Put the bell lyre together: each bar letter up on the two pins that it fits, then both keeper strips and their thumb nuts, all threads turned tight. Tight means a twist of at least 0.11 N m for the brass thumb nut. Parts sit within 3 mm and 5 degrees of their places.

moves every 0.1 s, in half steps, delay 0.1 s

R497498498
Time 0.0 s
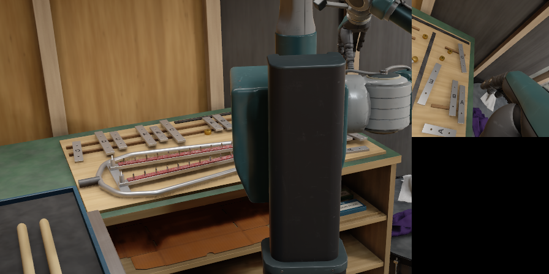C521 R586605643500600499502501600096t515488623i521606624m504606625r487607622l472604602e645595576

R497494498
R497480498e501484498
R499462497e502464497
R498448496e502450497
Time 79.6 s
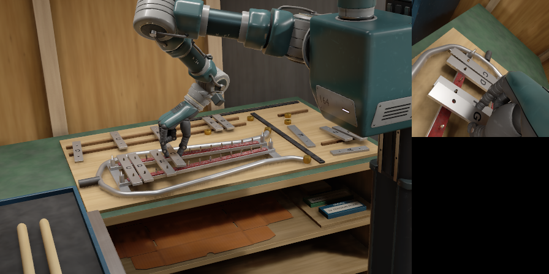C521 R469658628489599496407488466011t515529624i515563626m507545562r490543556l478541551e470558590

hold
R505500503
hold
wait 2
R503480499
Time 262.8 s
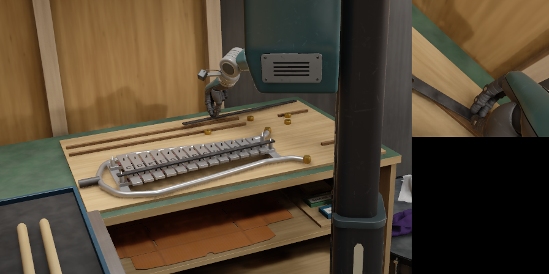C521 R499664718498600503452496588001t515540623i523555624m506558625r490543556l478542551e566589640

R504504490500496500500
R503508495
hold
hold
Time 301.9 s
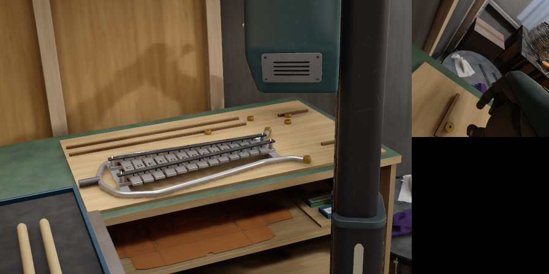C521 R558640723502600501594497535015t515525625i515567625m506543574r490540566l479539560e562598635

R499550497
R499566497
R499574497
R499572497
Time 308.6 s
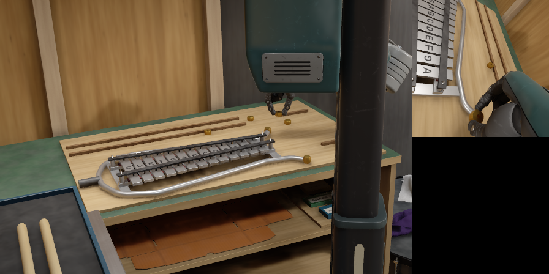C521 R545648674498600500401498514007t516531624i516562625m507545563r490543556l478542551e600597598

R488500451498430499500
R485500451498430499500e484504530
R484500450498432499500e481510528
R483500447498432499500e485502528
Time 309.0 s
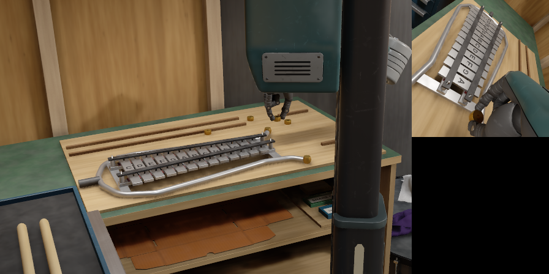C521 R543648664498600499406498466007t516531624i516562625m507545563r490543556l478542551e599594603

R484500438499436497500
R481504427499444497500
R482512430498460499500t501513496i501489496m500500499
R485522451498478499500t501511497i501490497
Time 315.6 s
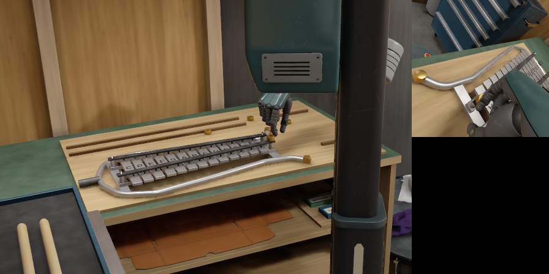C521 R544655651498600498436497423011t515527624i516563625m507544568r490541561l478540555e599595605

R477500476i499504501
R469500490m499500502r500500502l500500502
R467500501i499504501
R468500513i499504501m500500502
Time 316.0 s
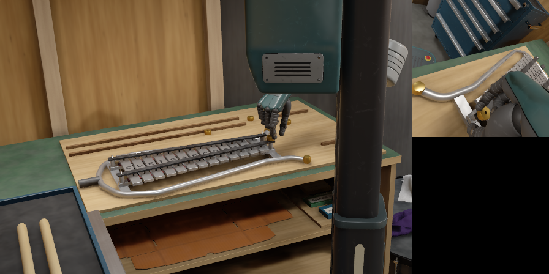C521 R540655647498600498437497423012t515527624i516564625m506544569r490541562l478540556e598596605

R475500525l500499501
R489500529m500500501
R503498530
R517498522i500497499
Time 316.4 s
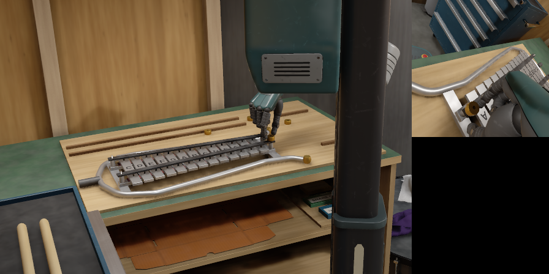C521 R536655651498600498437497423014t515527624i515569626m507544570r490541563l478539557e595596608

R528498512i500496499
R533500496i500496499
R530500481
R523500467i500498500
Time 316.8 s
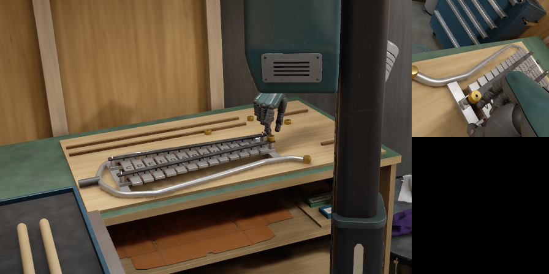C521 R540655655497600498436497423013t515527624i515567625m506544571r490541563l478539557e596595609

R509500463i500501501
R492502467
R478502475i500503501
R469500490i500503500r500500501
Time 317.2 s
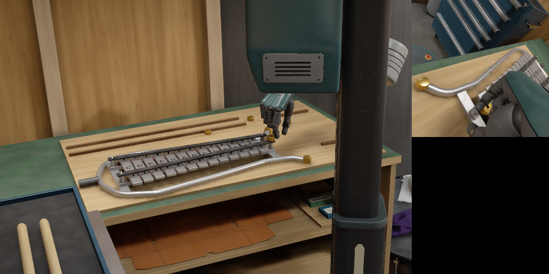C521 R543655648498600498437497423012t515527624i516564625m506544571r490541563l478539557e599595604

R467498501i499503500
R470498515i499504500
R475498525i498501500
R489500529
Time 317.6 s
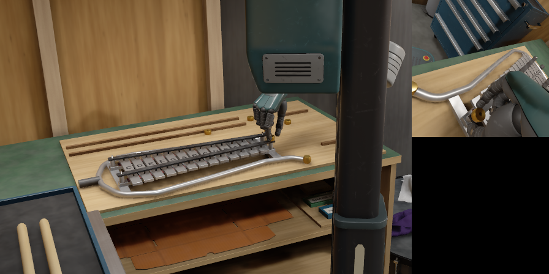C521 R537655649498600498437497422015t515527624i515570626m506544571r490541564l478539557e596597607

R503500530
R515498521i500497500
R528498512i500495499
R530500497
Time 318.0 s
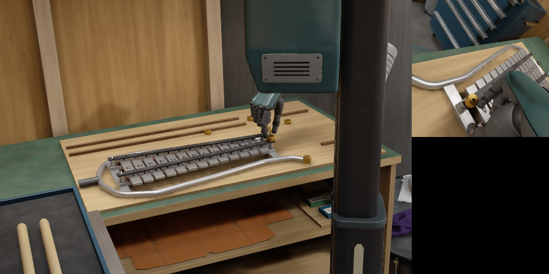C521 R538655654498600498437497423014t515527624i514569626m506544571r490541564l478539557e595596610

R532500482i501495499
R526500465i501496500
R511500460
R489500468i500502501
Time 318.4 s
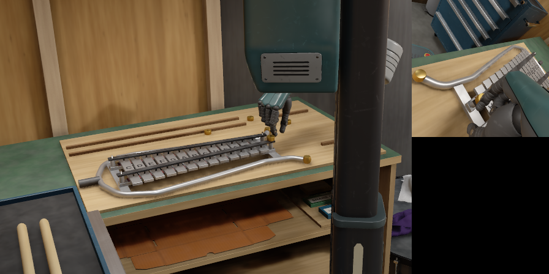C521 R544655651498600498436497423011t515527624i516563625m506544571r490541564l478539557e598595605

R476500478i499503500
R470500491m500500502r500500501l501500501
R469500500i499504500
R474498505i499505501
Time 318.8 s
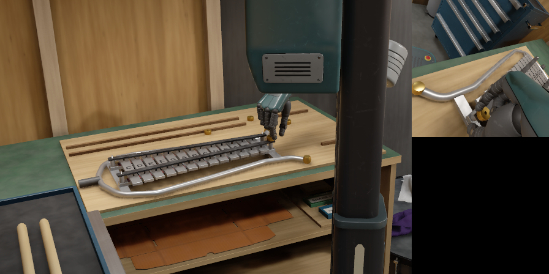C521 R541655647498600498437497423011t515527624i516563625m506544571r490541564l478539558e598596604

hold
R493500503i499500500
Ri499499500
Ri499498500
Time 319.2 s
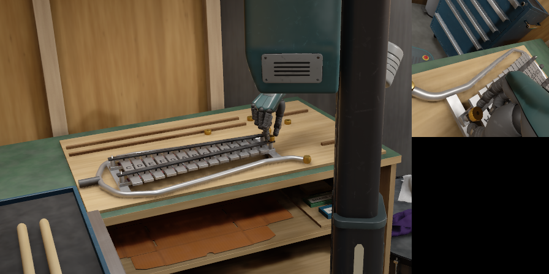C521 R538655648498600498437497422014t515527624i515569626m506544573r490541565l479539558e597597606

hold
Ri500497499
Ri500496499
hold
R501500498
Ri501496499
Ri501495499
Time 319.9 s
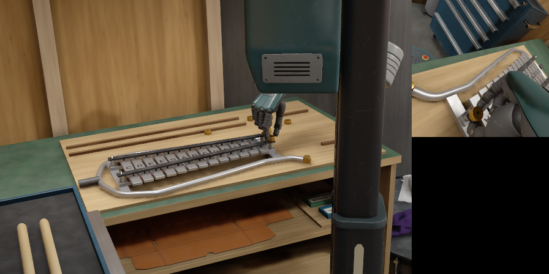C521 R538656648498600498437497423014t515527624i514568626m506544573r490541565l479539558e597597605

hold
R498500503i501494499
R493498512
R491498523
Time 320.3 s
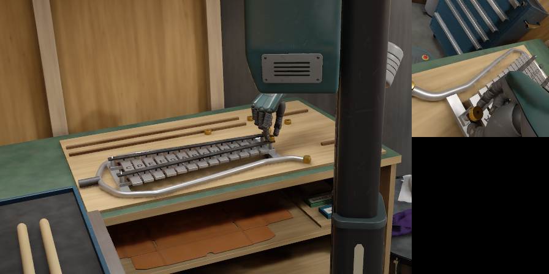C521 R537655649498600498437497423014t515527624i515569626m506544573r490541565l479539558e596597606

R497500528i501493499
R508500529i501492498
R524500522i501491498
R534500506
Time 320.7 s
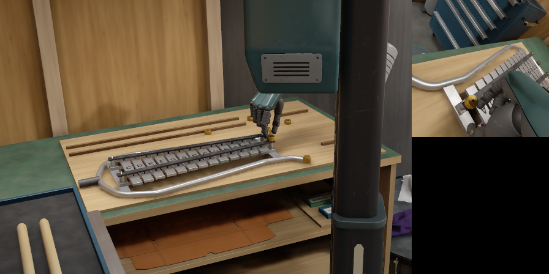C521 R537656654498600498437497423013t515527624i515567625m506544573r490541565l479539558e595596609

R535500489
R525498475i500502501
R510498469i499505501m500500501r500499501l500500501
R495500469
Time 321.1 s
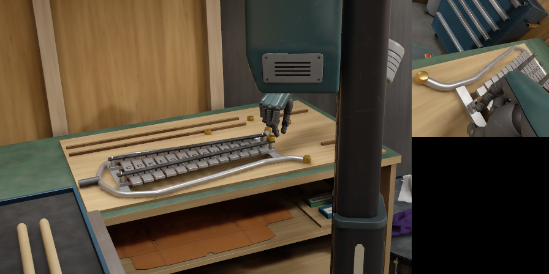C521 R544655652498600498437497423011t515527624i516562625m506544573r490541565l479539558e597595607

R483500473m500500501
R473500483
R468500495i499504501
R468500506i499505501
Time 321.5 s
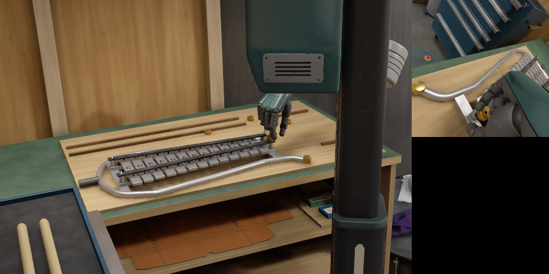C521 R541656647498600498437497423011t515527624i516563625m506544574r490540566l479539559e598596604

R471498520
R481500528
R495500532i499498500
R509500527i500496500
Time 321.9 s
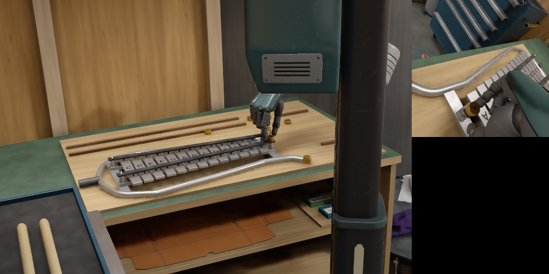C521 R537656651498600498437497422015t515527624i515571626m506544574r490540566l479539559e595597607

R522498518i500495499
R530498504i501494499
R531498488
R528500473i501496499
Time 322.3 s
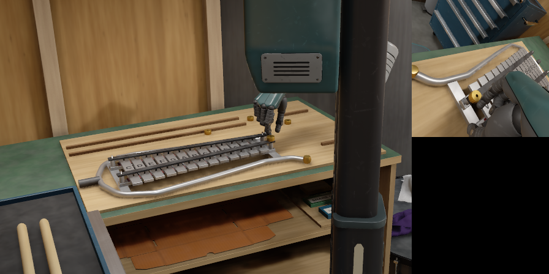C521 R541656654498600498436497423012t515527624i515564625m506544574r490540566l479539559e596595608

R516500463
R500500465
R483500473i500502501
R473500483i500503501
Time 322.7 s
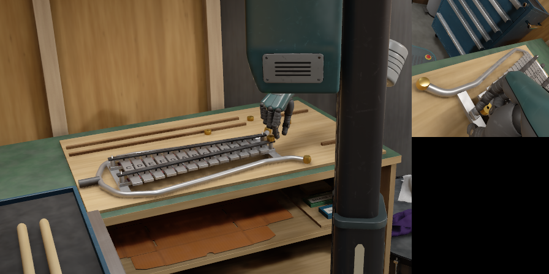C521 R543655648498600498437497423012t515527624i516564625m506544574r490540566l479539559e599595604

R468500495
R468500506i499504501
R471498520i498504500
R481500528
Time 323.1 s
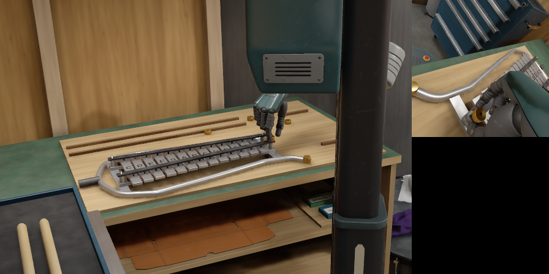C521 R538656648498600498437497422014t515527624i516568626m506544574r490540566l479539559e597597605

R496500530i499497499
R509498527
R522498518i500496500
R532498505i500494499
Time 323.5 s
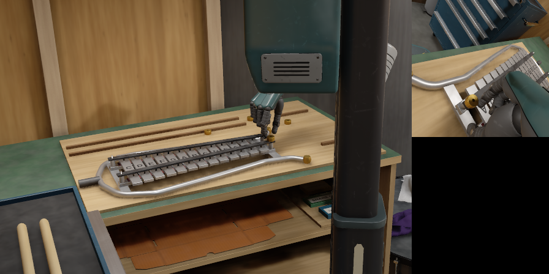C521 R538656654498600498437497423014t515527624i514568626m506544574r490540566l479539559e595596610

R532500489
R530500474
R516500463
R499500464i500501501
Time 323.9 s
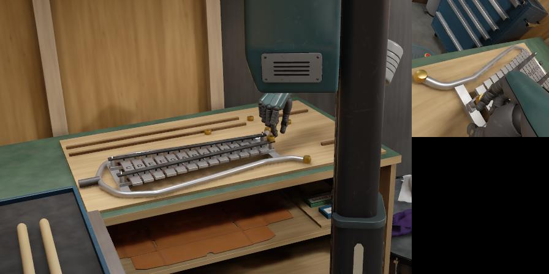C521 R544656652498600498436497423012t515527624i515564625m506544574r490540566l479539559e597595607

R483500471i500502501
R473500483i500502500
R467500496
R470498507i499505501
